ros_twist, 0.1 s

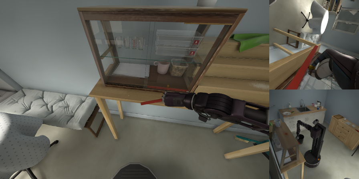R 430 -165 1096, 86 3 -51, -12 98 -15, 2, tips 13 29 105, 13 50 105, 6 37 56, -8 34 50, -18 34 45. Base. Head 0 45. Camera 131 -3 1448, 71 0 -71, 0 -100 0

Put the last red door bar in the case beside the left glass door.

twist: {linear: {x: 0.079, y: 0.182, z: 0.003}, angular: {x: -0.10, y: -0.07, z: -0.20}}
gripper: {position: 0.000}
thumb: {thumb_x: 0.000, thumb_y: 0.000, thumb_z: 0.000}
index: {index_x: 0.000, index_y: 0.000, index_z: 0.000}
middle: {middle_x: 0.000, middle_y: 0.000, middle_z: 0.000}
ring: {ring_x: 0.000, ring_y: 0.000, ring_z: 0.000}
little: {little_x: 0.000, little_y: 0.000, little_z: 0.000}
cmd_vel: {linear: {x: 0.000, y: 0.000}, angular: {z: 0.00}}
head: {pan: 0.00, tilt: 0.00}
